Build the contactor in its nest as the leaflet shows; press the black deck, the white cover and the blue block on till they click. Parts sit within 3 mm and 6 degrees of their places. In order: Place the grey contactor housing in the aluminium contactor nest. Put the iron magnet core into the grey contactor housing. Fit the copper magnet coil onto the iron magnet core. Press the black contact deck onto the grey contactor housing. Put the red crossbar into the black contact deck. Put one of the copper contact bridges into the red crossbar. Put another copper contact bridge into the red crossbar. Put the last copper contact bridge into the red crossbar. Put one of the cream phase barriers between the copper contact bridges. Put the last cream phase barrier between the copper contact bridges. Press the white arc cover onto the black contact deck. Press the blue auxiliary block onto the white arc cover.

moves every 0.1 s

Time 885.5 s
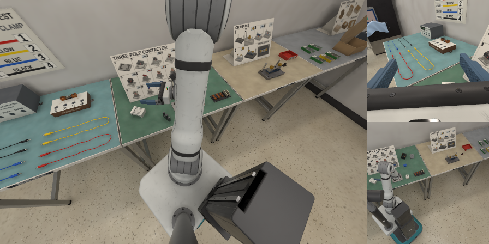C558 R453606358400506506507505600110e507518316 E454557

hold
R500496500502500499500
R500489501504501498500
R500480503506504494500
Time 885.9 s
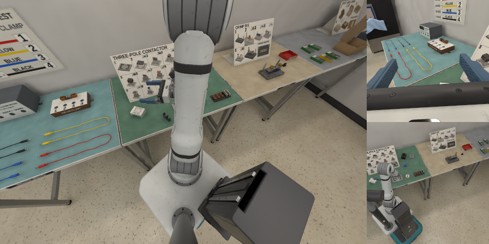C558 R453603359401509508508501600110e507517313 E454557

R501473508507509487500
R502475512503515482500
R503483515496522481500
R504492518490526484500
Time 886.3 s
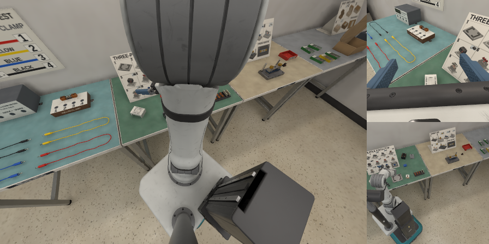C558 R454595364411533531531496595110e503512282 E454557

R505498518487528488500
R505503518485529492500
R505507517485530495500
R506511515485531498500
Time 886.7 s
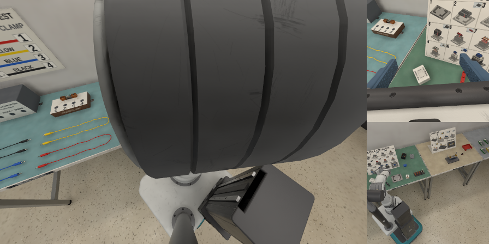C558 R456596372434551555568509573110e505514264 E454557

R506514513485531500500
R506516513486531501500
R505518514487531501500
R505521512488529500500
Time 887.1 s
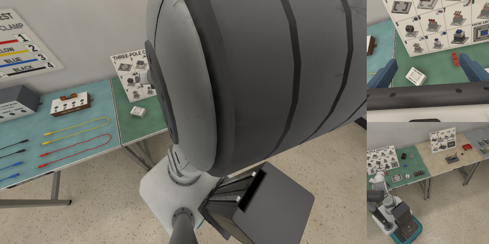C558 R458603377462563568592522532110e509514266 E454557

R505521511491527499500
R506521511494527499500
R506525511496529498500
R507532511497531496500
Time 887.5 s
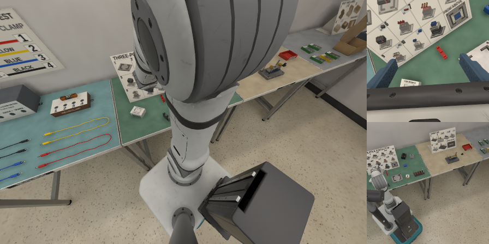C558 R461614382492570571597521490110e505512279 E454557

R507541511498532493500
R507547510499530490500
R506549507499523489500
R505545503498515489500
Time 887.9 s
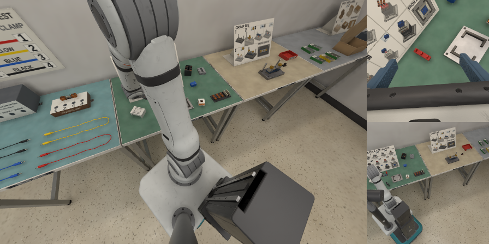C558 R464634385529570565588507453110e485516304 E454557

R504533501497507492500
R502521500497502496500
R501509499
R500502499500500499500
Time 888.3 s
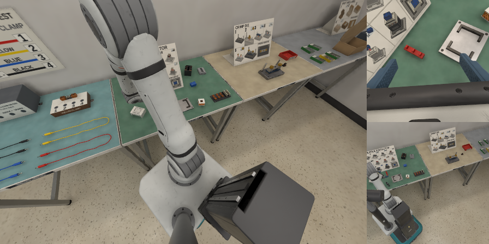C558 R465641386536570562586500449110e476521313 E454557

hold
R500500500500500500500
R501499500
R500494500501500501500
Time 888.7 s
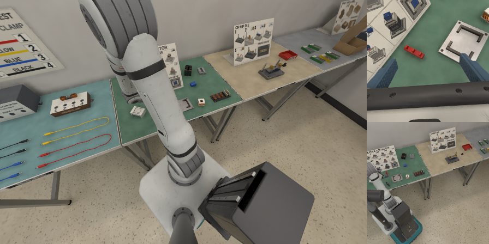C558 R465641386536570562586500449110e475521313 E454557

R500487500502500502500
R500475500502500502500
R500466500502500501500
R500463500500500500500
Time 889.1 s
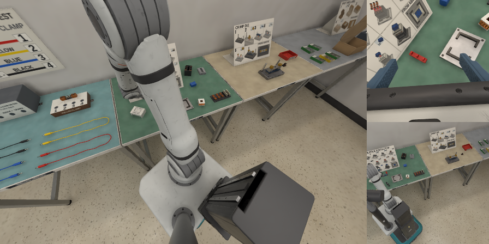C558 R464630386535568564586504449110e481518307 E454557

R500467500498500499500
R500478500498500498500
R501488500498500498500
hold
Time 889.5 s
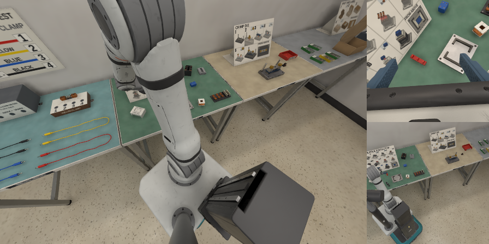C558 R465621386536570562586500450110e487515300 E454557

hold
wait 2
B500500498
B500500494
B500500488
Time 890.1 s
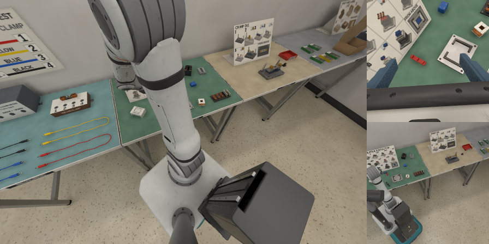C558 R465621386536570562586500449110e487515300 E454557

B500500479
B500500471
B500500463
B500499454
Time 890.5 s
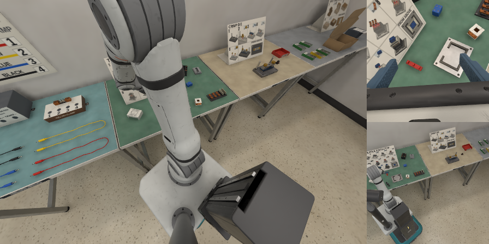C558 R465621386536570562586500449110e487515300 E454557

R501500500 B500499446
B500499439
B500498431
R500500501 B500498424
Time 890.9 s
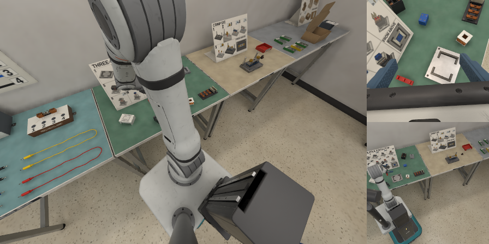C558 R465621386536570562586500449110e487515300 E454557

B500498417
B500497411
R501500500500501500500 B500497404
B500495399
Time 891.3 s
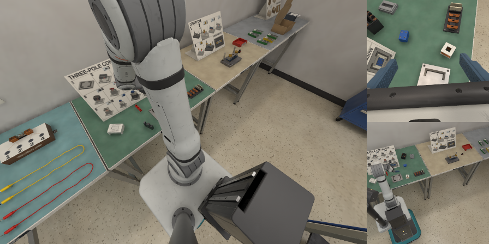C558 R465621386537570562586500449110e487515300 E454557

B500495394
B500495390
B501492388
B501491389
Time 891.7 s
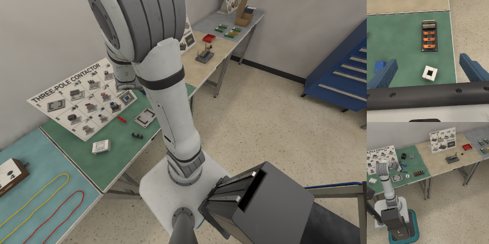C558 R465622386537570561586500449110e487515299 E454557

B497494386
B499490385
B502485390
B500489387
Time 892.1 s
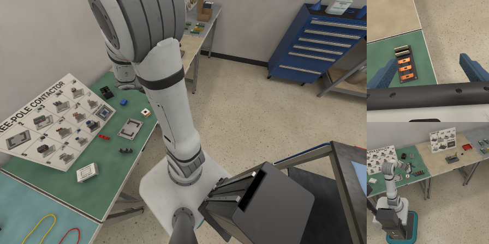C558 R465622385537570561586500449110e486515298 E454557

R500497495 B500488383
B504482394
B503484397
B501487391
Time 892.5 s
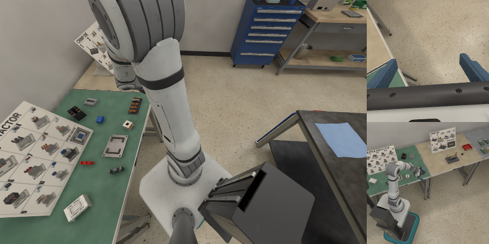C558 R465621386537570562586500449110e487515300 E454557

B504481398
B504480404
B500484406
B502480407
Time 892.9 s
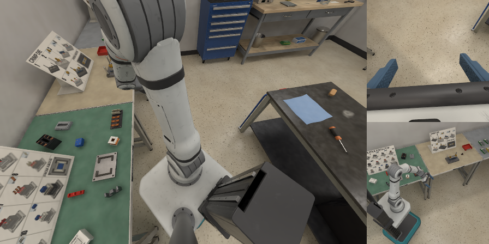C557 R465620387537569562586501449110e487515302 E454557

B502476415
R500504506 B498480414
B498478413
B499473419
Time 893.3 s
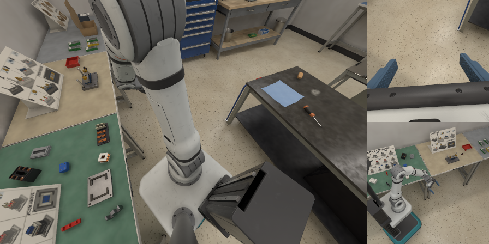C558 R465621386537570562586500449110e487515300 E454557

B497475418
B497475416
B499471429
B498471441
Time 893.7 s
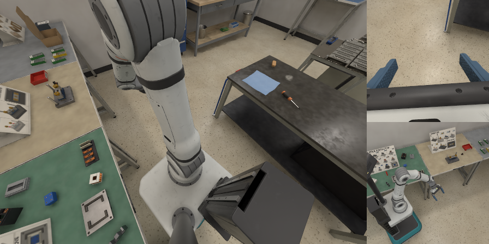C558 R465622385537570561586500449110e487515298 E454557

B496473444
B497470451
R500502504 B497469462
B496470464
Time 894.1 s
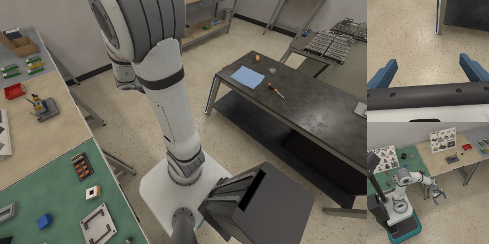C558 R465622386537570561586500449110e487515300 E454557

B496468468
R500500501500499500500 B496467475
B496468476
R500499498500500500500
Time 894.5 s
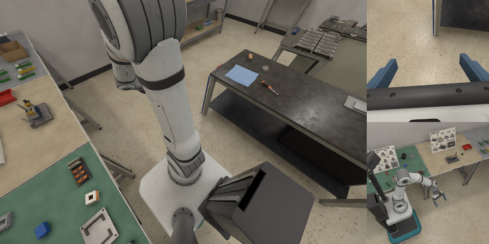C558 R465621386536570562586500449110e487515301 E454557

B499467487
R499501501 B503467491
B508467496
B513467507
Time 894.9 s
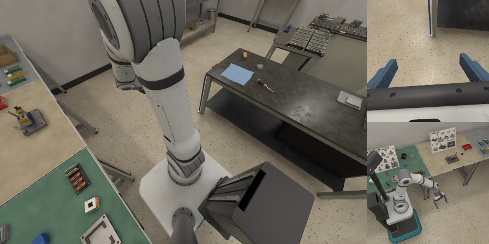C558 R465621386536570562586500449110e488515300 E454557

B517468514
B522468517
B526468518
B530469518
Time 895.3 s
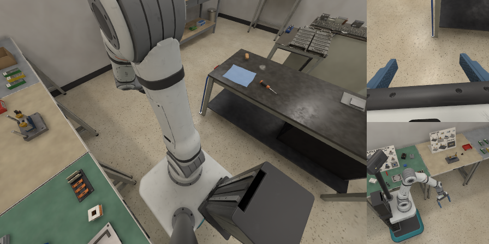C558 R465621386536570562586500449110e488515299 E454557

R499500500 B535469518
B539470518
B542471519
B544471519
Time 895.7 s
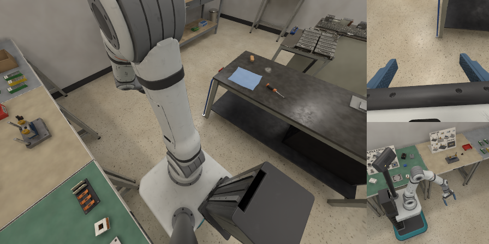C558 R465621386536570562586500449110e489515299 E454557

B547472519
B550473519
B552473519
B553474519
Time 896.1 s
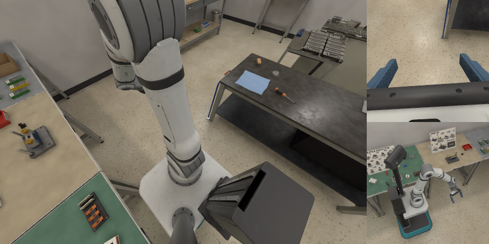C558 R465621386536570562586500449110e489515298 E454557

B555475519
B556476520
B556477520
B556477520
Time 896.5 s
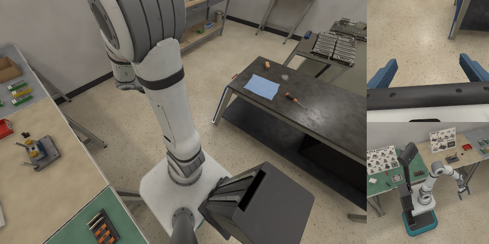C558 R465621386536570562586500449110e489515298 E454557

B555478520
B555479520
B554480520
B552481520
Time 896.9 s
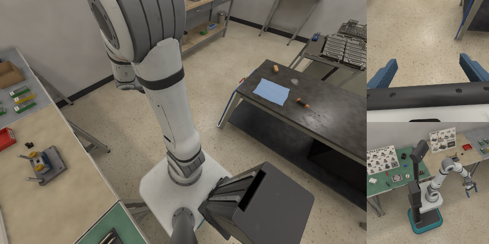C558 R465621386536570562586500449110e489515298 E454557

B551481520
B549482521
B546483521
B543483521
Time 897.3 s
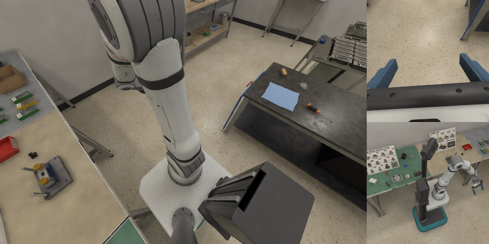C558 R465621386536570562586500449110e489515299 E454557

B540484521
B537484521
B533485521
B529485521
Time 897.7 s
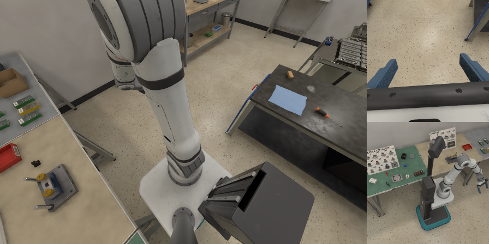C558 R465621386536570562586500449110e488515299 E454557

B525486521
B521486521
B517486521
B512486521
